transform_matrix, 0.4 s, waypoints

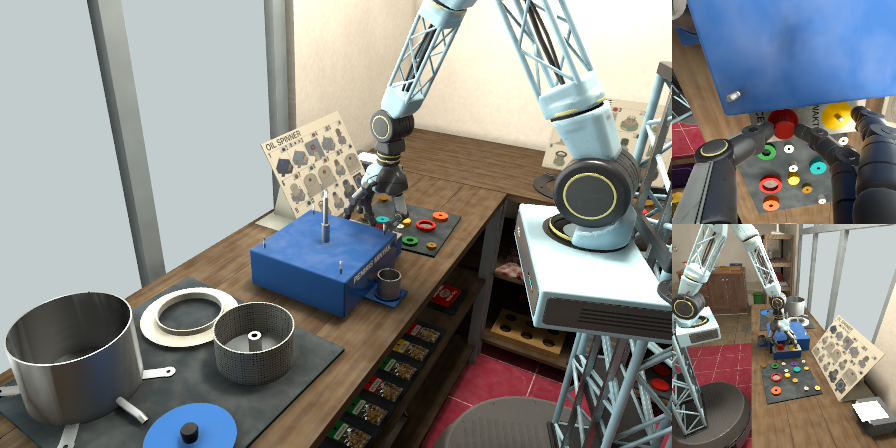R 495 -237 103, 5 -2 -100, 87 -49 5, 24, tips 0 -25 175, 30 96 176, 0 23 178, -30 95 176. Base. Camera 376 1023 755, 17 -87 -46, -98 -20 1
matrix: 0.486 0.873 0.046 0.495 0.874 -0.486 -0.024 -0.237 0.001 0.052 -0.999 0.103; gripper: 0.024; thumb: 0.000 -0.025 0.175; index: 0.030 0.096 0.176; middle: 0.000 0.023 0.178; ring: -0.030 0.095 0.176
base: 0.000 0.000 0.000

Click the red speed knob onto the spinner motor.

matrix: 0.487 0.872 0.048 0.495 0.874 -0.486 -0.023 -0.237 0.003 0.053 -0.999 0.099; gripper: 0.010; thumb: 0.000 -0.011 0.171; index: 0.030 0.095 0.176; middle: 0.000 0.002 0.169
